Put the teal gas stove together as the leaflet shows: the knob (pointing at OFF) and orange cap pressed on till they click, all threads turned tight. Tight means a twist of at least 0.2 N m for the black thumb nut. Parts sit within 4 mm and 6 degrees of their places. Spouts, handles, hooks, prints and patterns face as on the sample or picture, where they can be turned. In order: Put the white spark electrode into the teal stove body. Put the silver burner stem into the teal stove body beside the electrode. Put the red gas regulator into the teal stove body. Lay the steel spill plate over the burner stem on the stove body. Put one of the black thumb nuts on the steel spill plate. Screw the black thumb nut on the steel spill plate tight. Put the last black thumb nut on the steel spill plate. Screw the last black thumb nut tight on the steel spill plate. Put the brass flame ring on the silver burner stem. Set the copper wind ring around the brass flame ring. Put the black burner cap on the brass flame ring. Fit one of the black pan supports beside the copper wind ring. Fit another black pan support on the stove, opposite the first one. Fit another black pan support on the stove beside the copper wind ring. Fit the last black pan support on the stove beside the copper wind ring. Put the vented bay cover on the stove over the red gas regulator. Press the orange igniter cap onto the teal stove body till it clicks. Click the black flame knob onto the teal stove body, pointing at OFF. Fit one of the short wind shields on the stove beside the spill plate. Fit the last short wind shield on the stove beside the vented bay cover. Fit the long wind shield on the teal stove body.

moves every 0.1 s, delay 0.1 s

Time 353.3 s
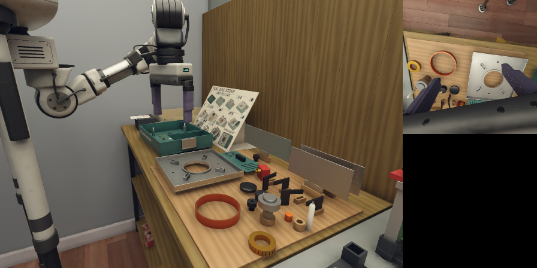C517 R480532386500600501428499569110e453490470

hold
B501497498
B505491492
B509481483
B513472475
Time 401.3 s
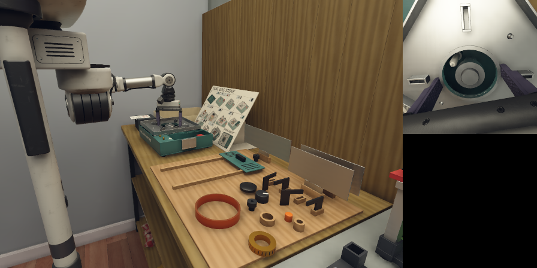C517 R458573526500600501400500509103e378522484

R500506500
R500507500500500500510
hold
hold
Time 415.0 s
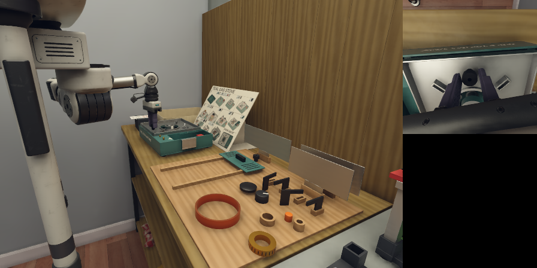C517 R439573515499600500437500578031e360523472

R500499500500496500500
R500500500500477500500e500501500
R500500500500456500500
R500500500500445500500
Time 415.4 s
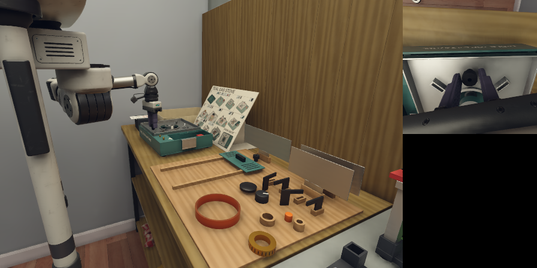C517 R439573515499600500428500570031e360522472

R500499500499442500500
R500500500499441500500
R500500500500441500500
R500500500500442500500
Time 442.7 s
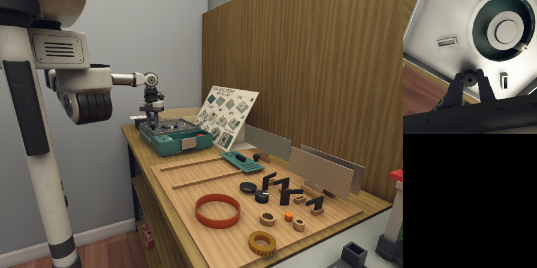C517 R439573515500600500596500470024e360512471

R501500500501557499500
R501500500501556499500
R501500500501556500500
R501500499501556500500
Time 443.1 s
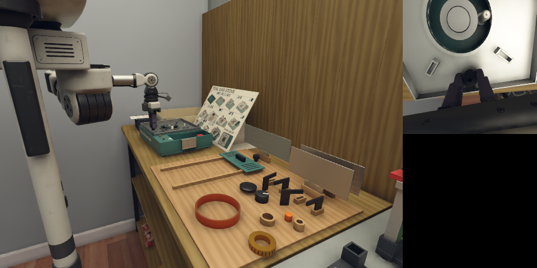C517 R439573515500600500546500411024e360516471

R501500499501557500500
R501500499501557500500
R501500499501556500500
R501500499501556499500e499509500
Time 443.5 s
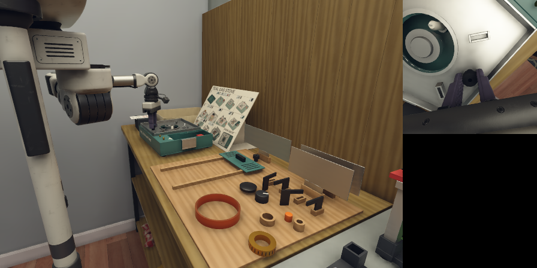C517 R439573515499600500469499405024e360518471

R501500499501556499500
R501500499501557499500
R501500499501557499500
R501500499500553499500
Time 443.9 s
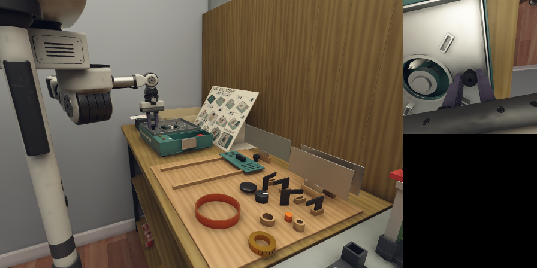C517 R439573515499600500411499455024e360520471

R501500499500534499500
R501500499500514499500
hold
hold
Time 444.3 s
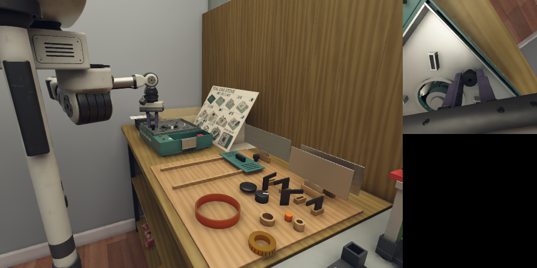C517 R439573515499600500400499502024e360521471

R501500499500508499500
R501500499500516499500
R501500499500520499500
R501500499500519499500
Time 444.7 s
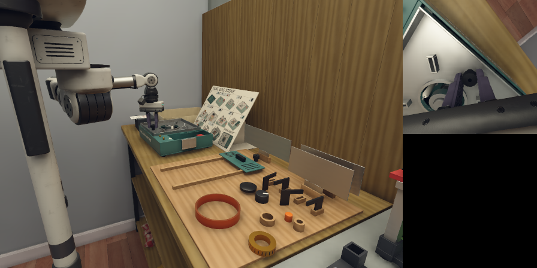C517 R439573515499600500401499513024e360521471

R501500499500513499500
hold
hold
R501500499500502500510
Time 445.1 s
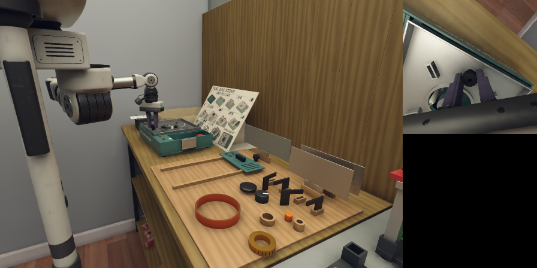C517 R439573515500600500404500529024e360522471

R501500499500502500507
hold
hold
R500500500
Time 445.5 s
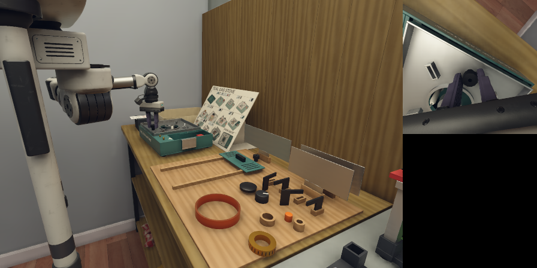C517 R439573515499600500405499531034e360522471

hold
hold
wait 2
R500492500
R502484499500498500508
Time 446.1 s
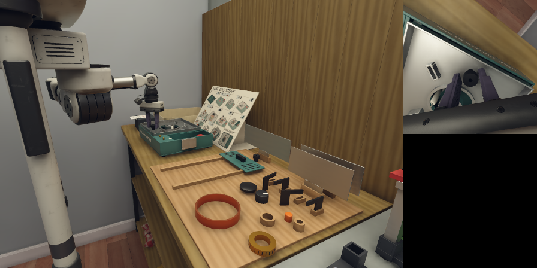C517 R439573515500600500405500531031e360522471

R513479493499492500500
R526481485497486500500
R541489476495479501500
R550498471494474501500
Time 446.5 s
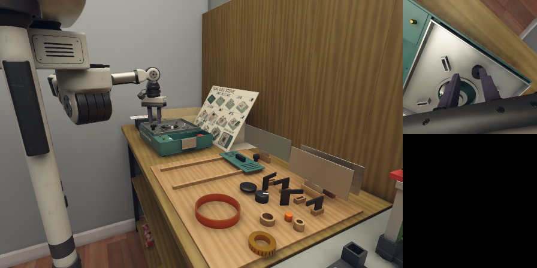C517 R444566512500600499402500521040e363518474

R554503468494471500500
R554503468495471499500
R554503469495471499500
R555503469494470498500
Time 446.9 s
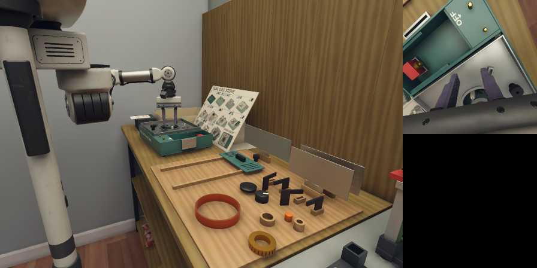C517 R465566500501600492401500483039e377515483

R556503469494470497500
R555503469495471497500
R555502469495471497500
R556502470496470496500
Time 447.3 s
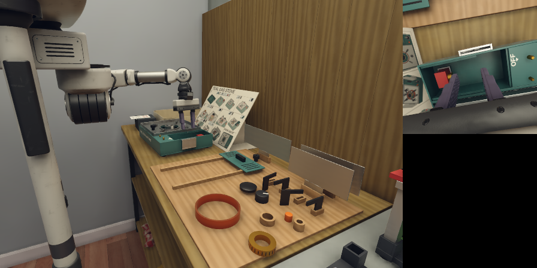C517 R487567487508599487416500445039e392514489

R556503470496470495500
R556503470497471495500
R556503471497471495500e543499505
R556502472497471495500e547496502
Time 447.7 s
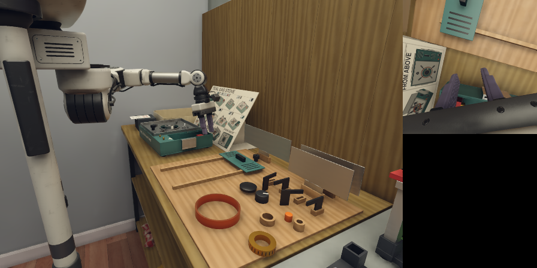C517 R510568474519597487446500416039e409512493

R555503472498470495500e548493499
R555503472499470494500
R555503472500471494500
R554504474500472494500
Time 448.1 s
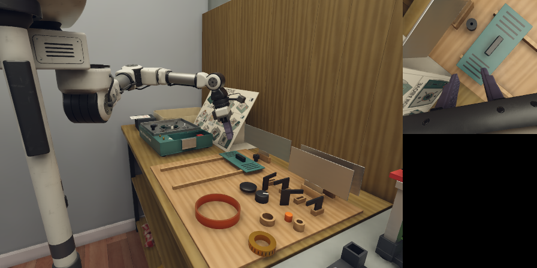C517 R533570463530595495484500401039e429510492

R545512478500476495500
R534519484500481496500
R518523492
R507520498501496499500
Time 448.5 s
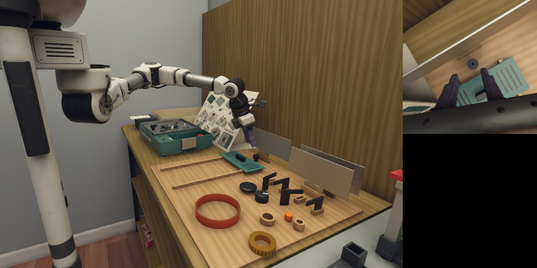C517 R551574453536593506518499402039e449508488

R500512501
hold
hold
hold
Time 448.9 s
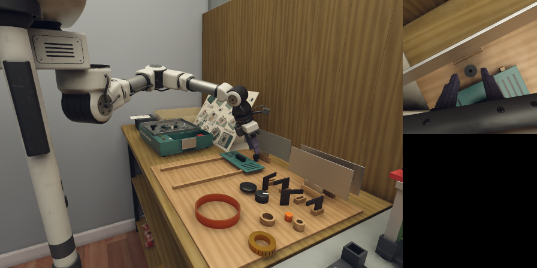C517 R553579453536593508521500402039e451511487

R502507500
R505513500
R506517500
R506515501
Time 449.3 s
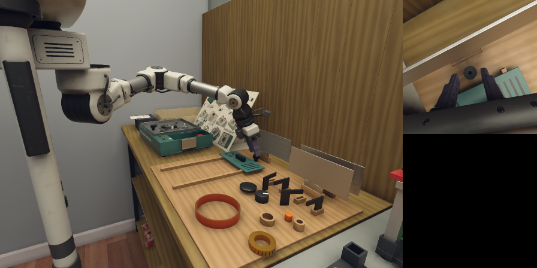C517 R554583453536593508521500402039e452512487

R504509501
hold
R500500500
R500500500500500500460
hold
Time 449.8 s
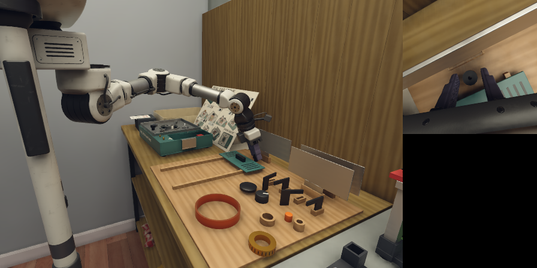C517 R555586453536593508521500402039e454514487

hold
hold
hold
hold
hold
